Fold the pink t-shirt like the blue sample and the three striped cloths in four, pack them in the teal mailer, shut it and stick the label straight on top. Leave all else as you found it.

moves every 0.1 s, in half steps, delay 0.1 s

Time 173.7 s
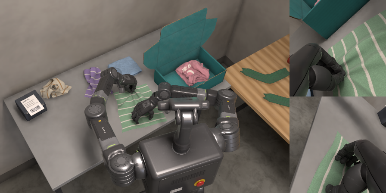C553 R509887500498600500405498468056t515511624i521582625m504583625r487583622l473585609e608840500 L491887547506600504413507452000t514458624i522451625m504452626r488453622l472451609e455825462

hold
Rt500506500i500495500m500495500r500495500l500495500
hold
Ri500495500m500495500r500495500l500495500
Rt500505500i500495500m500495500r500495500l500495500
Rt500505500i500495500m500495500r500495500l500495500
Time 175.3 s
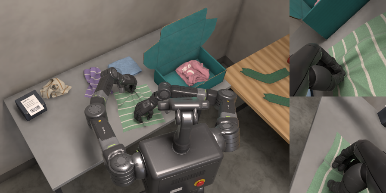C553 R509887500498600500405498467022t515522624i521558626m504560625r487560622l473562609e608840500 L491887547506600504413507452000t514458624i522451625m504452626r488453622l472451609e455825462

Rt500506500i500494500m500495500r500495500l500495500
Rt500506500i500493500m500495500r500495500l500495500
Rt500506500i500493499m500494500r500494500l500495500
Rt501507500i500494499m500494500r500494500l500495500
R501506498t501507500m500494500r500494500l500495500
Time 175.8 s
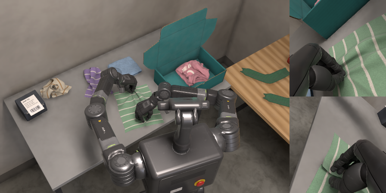C553 R509887500498600499405498468006t514529624i521548625m504552626r487552622l472554609e609840500 L491887547506600504413507452000t514458624i522451625m504452626r488453622l472451609e455825462

Rt501507500m500495499r500495500l500495500
Rt500507500l500496500
Rt501511497i499498499m500496498
Rt503529489i498488495m501491496
Rt506543477i497479489m502487493
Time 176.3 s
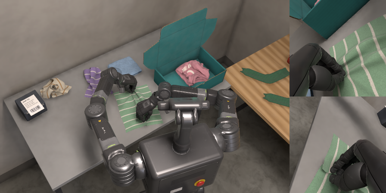C553 R509887500498600499405498467000t515534625i519547624m504548625r487547622l472549609e609840500 L491887547506600504413507452000t514458624i522451625m504452626r488453622l472451609e455825462

Rt506545473i498476486m502485492
Rt507546473
Rt506541475i497478487
hold
hold
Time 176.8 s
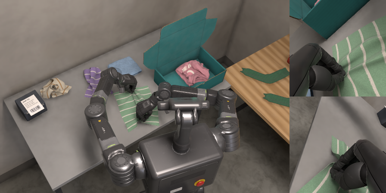C553 R509887501497600500405497467000t515541623i521546624m504547625r487547622l472549609e609841500 L491887547506600504413507452000t514458624i522451625m504452626r488453622l472451609e455825462

Rm502487492
hold
R502502496 L499500497
R502496496t507540475 L497496497
R500486496501498498500 L496486494501500498500
R498472495502496496500 L494474493502500496500
R496462494502496494500 L492462493
R495456496 L493456495503500497500
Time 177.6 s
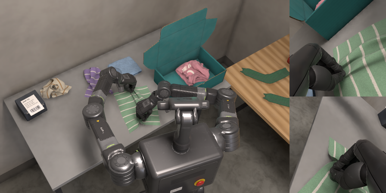C553 R509882500500600500406500466000t514542623i521546624m503548625r487547622l472549609e607838501 L490882547508600504413509452000t513456623i522452625m504451626r488453622l472451609e452823461

R497460497502498496500 L493462495
R499470497502498496500 L496474494502500496500
R499482497 L498482495
Le499490502
R501496498500498500500
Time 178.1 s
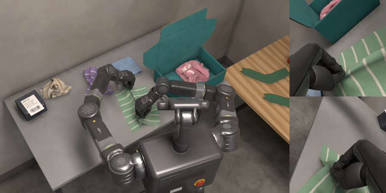C553 R509877500502600501407502465000t514542623i521546624m503548625r487547622l472549609e606835502 L489877546510599505413511452000t513456623i522452625m504451626r488453622l472451609e448821460

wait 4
R499498497
L499498497
hold
R499500497
hold
hold
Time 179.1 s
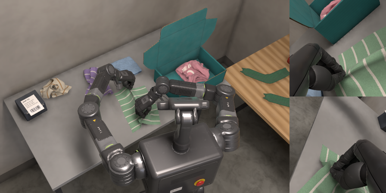C553 R509877500502600501407502464000t514542623i521546624m503548625r487547622l472549609e606835502 L489877546510599505413511452000t513456623i522452625m504451626r488453622l472451609e448820460

R501496498
R499492497 L499494497
R499488497501498498500 L498488495
R498480495502496496500 L494478493503498499500
R496472494502494494500 L490470492503498497500
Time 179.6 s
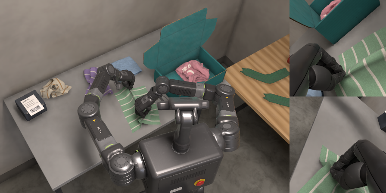C553 R508876500503600501407503463000t514542623i521546624m503548625r487547622l472549609e605834503 L489876546510599505413511451000t513456623i522452625m504451626r488453622l472451609e447819459

R492460493503492493500 L484462487504496495500
R490454492506492491500 L481454484502496494500
R489452489506490491500 L473452480503494493500
R488454487505488489500 L472452480505494493500
R485456485505488489500 L467456476505494493500
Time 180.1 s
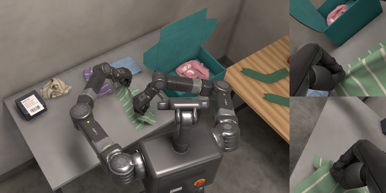C553 R507867498509599505410510457000t514542623i521546624m503548625r487547622l472549609e598828506 L485867543514599508416516449000t513456623i522452625m504451626r488453622l472451609e438816454

R483460484506488490500 L467458476505494493500
R482464482506488490500 L463464474506494491500e459490464
R482468482506490491500 L464468472506496491500
R482474482505492493500 L467476476505496493500i496525486
R485480485504494495500 L474482479502496494500
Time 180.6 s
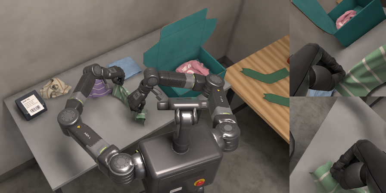C553 R502858495517598510416520449000t514542623i521547624m503548625r487547622l472549609e588821508 L476858538519597513419524446000t513456623i522452625m504451626r488453622l472451609e427814445

R492486488502494494500 L482488486502498496500
R497492492 L489490491t508459473
hold
hold
Lm502515491
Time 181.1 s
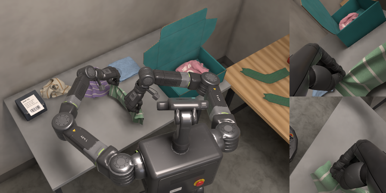C553 R500856493519597512418523447000t514542623i521547624m503548625r487547622l472549609e584820508 L472856535521597515421526445000t513456623i522452625m504451626r488453622l472451609e425814442

hold
Lm502515491
Lt509461474
hold
R504498500
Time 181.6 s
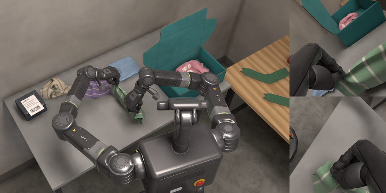C553 R500856493519597512418523447000t514542623i521547624m503548625r487547622l472549609e584820508 L472856535521597515421526445000t513453622i521454624m503450627r488453622l472451609e425814442

hold
L504498500
hold
hold
hold
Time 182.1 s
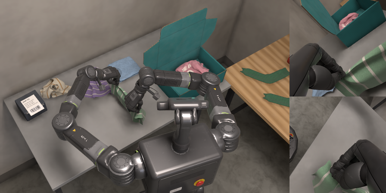C553 R501856493519597512418523447000t514542623i521547624m503548625r487547622l472549609e585820508 L473856535521597515421526445000t513453622i521454624m503450627r488453622l472451609e425814442

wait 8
R501498498 L501496498
R498498495 L498498495
R494500493503498499500 L492500493501500498500
R486506488 L484506487
R480510481503498497500 L475510481503500497500
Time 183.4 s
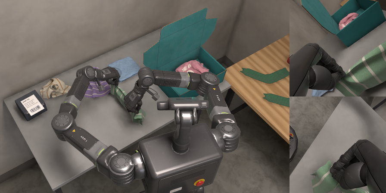C553 R499857492520597513419524447000t514542623i522547624m503548625r487547622l472549609e583820508 L471857534522596515421526445000t513453622i521454624m503450627r488453622l472451609e424815441

R469518475502498496500e464498494 L468516474503500497500
R465522470503498497500 L463522470503500497500
R459528468 L459528468503500497500
R460534466503500499500 L459536468e482520465
R461540469 L461540469502500496500e484518470
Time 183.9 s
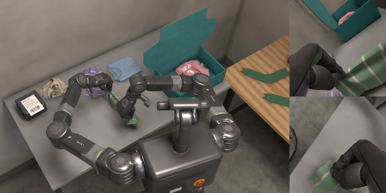C553 R490863486522596515420527446000t514542623i522547624m503548625r487547622l472549609e572821505 L461863528525595517422530445000t513453622i521454624m503450627r488453622l472451609e419820433

R463542470501500498500 L463542470501500498500
R465544470 L462544472
R465544470 L464542472
R466544473 L466544473
R466544471 L466544473
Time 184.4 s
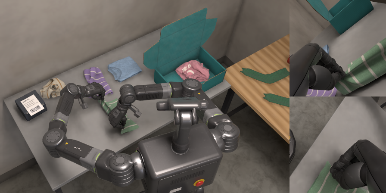C553 R479875478524596515420528446000t514543623i522547624m503548625r487547622l472549609e562826501 L451875520525595518422531446000t513453622i521455624m503450627r488453622l472451609e417825426

R466542471e463504480 L464542472
R466538473e461490484 L466536473
R469528476 L469530475
R476522479 L476522479
R485512485 L485512485
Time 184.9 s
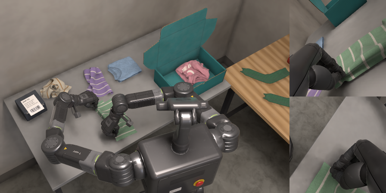C553 R472883473523596515420528446000t514543623i522547624m503548625r487547622l472549609e554827497 L443883515526595518422531446000t513453622i521455624m503450627r488453622l472451609e416829421

R491506490 L490506492
hold
R501500498
hold
R503498499
hold
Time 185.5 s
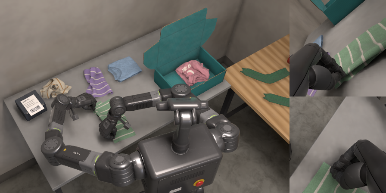C553 R470884472523596515420528446000t514543623i522547624m503548625r487547622l472549609e553828496 L442884514526595517422531445000t513453622i521455624m503450627r488453622l472451609e416829421

L503496499
R503494499 L501492498
R501492498 L502484496
R500488500 L502474496
R500484500 L502464496
R500478500 L501456498
R498476499 L501450498e491474494
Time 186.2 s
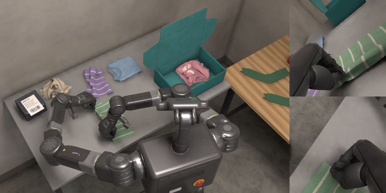C553 R470882472523596515420528446000t514543623i522547624m503548625r487547622l472549609e552826496 L441878514525595518422531446000t513453622i521455624m503450627r488453622l472451609e414827419

R498474499 L502446496e491474496
R498476499 L500446496e491474494
R500476500 L502448496e493480495
R500478500 L502452496e493480495
R500480500 L502458496
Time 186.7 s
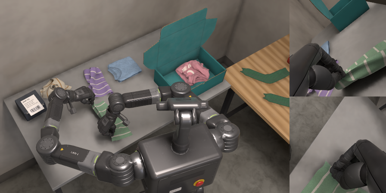C553 R469877472523596515420528446000t515543623i522547625m503548625r487547622l472549609e551824496 L441867513525595517422531446000t513453622i521455624m503450627r488453622l472451609e412821418

R500484500 L501470498
L503478499
R502494501 L503488499
R503496499
hold
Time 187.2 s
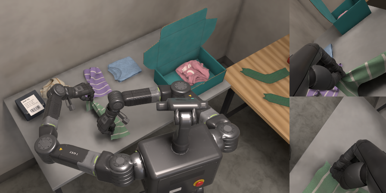C553 R469874473523596515420528446000t515543622i522547625m503548625r487547622l472549609e551823496 L441862513525595517422531445000t513453622i521455624m503450627r488453622l472451609e412819418

hold
hold
hold
hold
hold
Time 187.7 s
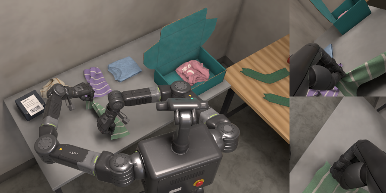C553 R469874472523596515420528446000t515543622i522547625m503548626r487547622l472549609e551823496 L441862513525595517422531445000t513453622i521455624m503450627r488453622l472451609e412819418

hold
hold
hold
hold
hold
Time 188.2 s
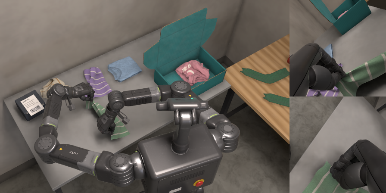C553 R469874472523596515420528446000t515543622i522547625m503548626r487547622l472549609e551823496 L441862513525595517422531445000t513453622i521455624m503450627r488453622l472451609e412819418

R503492499 L504494500
R503482499 L504488500
R506466500499500502500e502478505 L508480501498500504500
R510452502498500504500e508462512 L511474505498500506500
R515440506498500504500e515448517 L516470509498500506500
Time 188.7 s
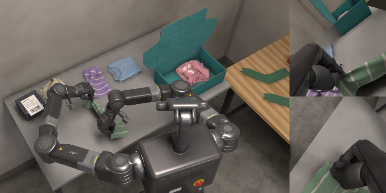C553 R469870473523596515420527446000t515543622i522547625m503548626r487547622l472549609e552819497 L441860513524596517422530445000t513453622i521455624m503450627r488453622l472451609e412817418

R520436510498500504500e520446519 L521470511496500505500
R524446514e523456518 L526474515
R532460517e527472518 L533482520
R540474523e536486519 L541490527
R549480529e546492521 L549494533
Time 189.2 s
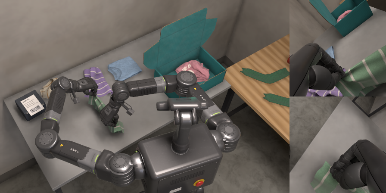C553 R474858476520597514420525446000t515543622i522547625m503548626r487547622l472549609e559810502 L447855517522596515421526445000t513453622i521455624m503450627r488453622l472451609e413814423

R559484535e556496523 L558496537
R568486541e562496523 L563494541
R572486545 L568496545
R574488547 L571496548
R575490548 L574496547
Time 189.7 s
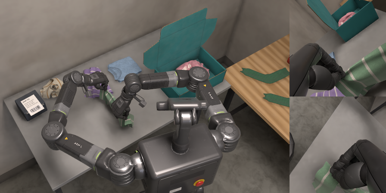C553 R489855485520597514419525446000t515543622i522547625m503548626r487547622l472549609e575809508 L461854527522596515421526445000t513453622i521455624m503450627r488453622l472451609e420814434

R577492549498500499500 L574496547e538494554
R574494547 L570496546
R568498545 L566498544
R563506541501500498500 L561504542
R556512538502500496500e549500501 L556510538503500499500
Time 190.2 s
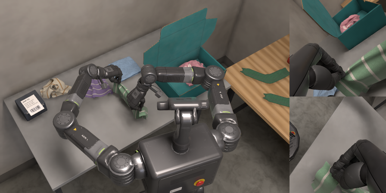C553 R508855498520597514420525446000t515543622i522547625m503548626r487547622l472549609e593810509 L480854540522597515421526445000t513453622i521455624m503450627r488453622l472451609e430814447

R545516532504500495500 L546514530503500497500
R536516523 L536514523503500497500
R524512514503500497500 L524510516503500497500
R516508509 L516506509
hold
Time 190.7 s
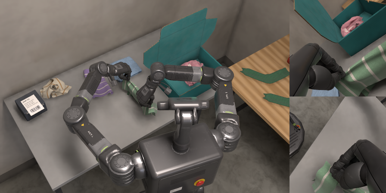C553 R516858504523596516420528446000t515543622i522547625m503548626r487547622l472549609e600811509 L488858546524596516421529445000t513453622i521455624m503450627r488453622l472451609e436817452

L503500499
R501498498
hold
hold
hold
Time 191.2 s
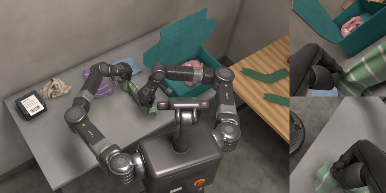C553 R517858504523596516420528447000t515543622i522547625m503548626r487547622l472549609e600811509 L488858546524596516421529445000t513453622i521455624m503450627r488453622l472451609e436817452

hold
L499496497
hold
hold
L501498498
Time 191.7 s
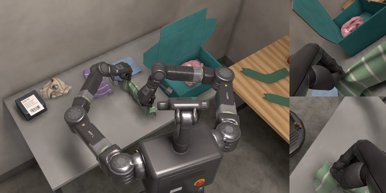C553 R517858504523596516420528447000t515543622i522547625m503548626r487547622l472549609e600811509 L488858546524596516421529445000t513453622i521455624m503450627r488453622l472451609e436817452

hold
hold
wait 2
R497496497499500502500 L498494495
R492492493 L492490493499500502500
R482486486496500505500 L482484486498500504500
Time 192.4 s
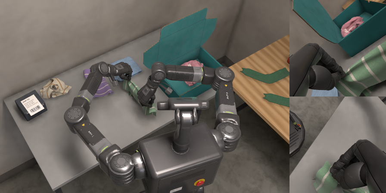C553 R516858504522596515420527446000t515543622i522547625m503548626r487547622l472549609e599811509 L487857545524596516421529445000t513453622i521455624m503450627r488453622l472451609e436817452

R473482480495500507500 L473480480495500507500e484478487
R463480474494500510500 L463476474494500509500e478470485
R455478467493500512500 L455472468494500509500e472468478
R449484462493500512500 L449480462494500509500
R446490458494500510500 L446486458494500509500
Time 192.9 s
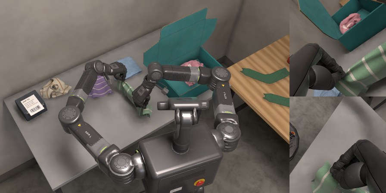C553 R506854497514598510418518445000t515543622i522547625m503548626r487547622l472549609e594812509 L478853539518598512420521444000t513453622i521455624m503450627r488453622l472451609e429811447

R446496458494500509500 L444494458494500509500
R444496458494500509500 L442494457495500507500
R445498456495500507500e450502495 L442496457496500505500
R445496456495500507500e448498494 L443496455496500505500
R445496456497500507500 L443496455496500505500
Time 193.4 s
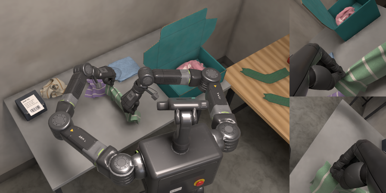C553 R492854487509599506417510444000t515543622i522547625m503548626r487547622l472549609e582813508 L463852529512599509419515443000t513453622i521455624m503450627r488453622l472451609e421809438

R445498456497500507500 L443496455496500505500
R445498456495500507500 L442496457496500505500e476490462
R444498458494500509500 L445498456495500507500
R446498458494500510500 L444498458494500509500
R446500458493500512500 L446500458494502509500
